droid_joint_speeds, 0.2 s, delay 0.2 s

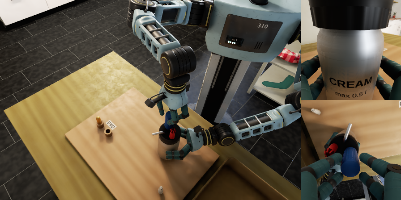R joints 110 38 -100 81 -75 96 -8, 535 -204 249, 0 0 -100, -64 -77 0, 26, tips 19 -21 131, 19 21 131, -19 22 131, -19 -21 131. L joints 57 7 -91 64 -133 -12 -76, 553 -198 78, 42 -90 -10, -91 -42 1, 70, tips 18 42 131, 19 -44 131, -19 -45 131, -19 42 131. Torso joints 689. Base. Camera 913 -150 793, -59 -19 -78, -31 95 0

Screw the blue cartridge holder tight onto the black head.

[-0.01, -0.02, 0.00, -0.01, 0.00, -0.01, 0.00, 0.76, 0.000, 0.000, 0.000, 0.000, 0.000, 0.000, 0.000, 0.000, 0.000, 0.000, 0.000, 0.000, 0.00, 0.00, 0.00, 0.00, 0.00, 0.00, 0.00, 0.50, 0.000, 0.000, 0.000, 0.000, 0.000, 0.000, 0.000, 0.000, 0.000, 0.000, 0.000, 0.000, 0.000, 0.000, 0.000, 0.00]
